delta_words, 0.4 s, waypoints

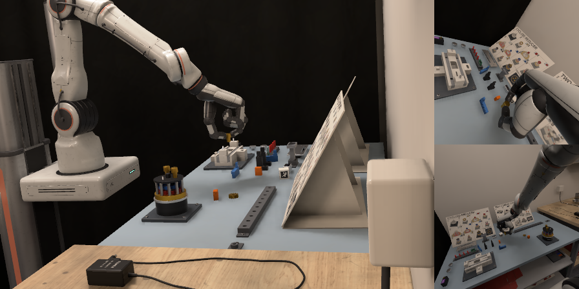R 12 290 1587, 6 100 3, 93 -7 35, 3, tips 24 49 154, 26 82 157, 9 63 92, -14 59 82, -31 59 74. Base. Camera 424, -2 19 98, 100 9 0

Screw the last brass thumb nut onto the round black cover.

R left 75 up 14 near 132 cw 19 tipleft 1 close 3t500503499i501497498m500499500r500500500l501500500 B500500500
